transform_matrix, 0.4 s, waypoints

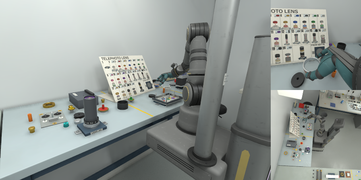R 428 -174 88, 25 66 -71, 93 -35 0, 34, tips 13 7 105, 13 70 106, 5 37 53. Base. Camera -226 589 314, 74 -62 -27, -64 -77 2
matrix: 0.250 0.935 0.252 0.428 0.664 -0.355 0.658 -0.174 0.704 0.003 -0.710 0.088; gripper: 0.034; thumb: 0.013 0.007 0.105; index: 0.013 0.070 0.106; middle: 0.005 0.037 0.053
base: 0.000 0.000 0.000

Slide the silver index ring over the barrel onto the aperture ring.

matrix: -0.009 1.000 -0.011 0.476 0.707 0.014 0.707 -0.020 0.708 -0.001 -0.707 0.108; gripper: 0.019; thumb: 0.013 0.022 0.104; index: 0.014 0.057 0.105
